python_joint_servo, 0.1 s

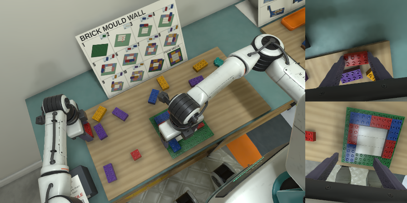R joints 91 6 -85 102 -88 95 -79, 346 44 101, 0 0 -100, -8 -100 0, 100. L joints 87 38 -91 59 90 -86 101, 593 322 34, 0 0 -100, 98 -19 0, 63. Torso joints 323. Base. Camera 206 196 834, 39 -19 -90, -56 -83 -6
right.servo_j([1.586, 0.109, -1.485, 1.789, -1.534, 1.654, -1.376])
right.gripper.move(0.100)
left.servo_j([1.518, 0.657, -1.595, 1.037, 1.565, -1.500, 1.760])
left.gripper.move(0.063)
torso.move(0.323)
base.move(0.000, 0.000, 0.000)

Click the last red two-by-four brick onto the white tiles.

left.servo_j([1.557, 0.662, -1.578, 1.047, 1.570, -1.551, 1.764])
left.gripper.move(0.053)
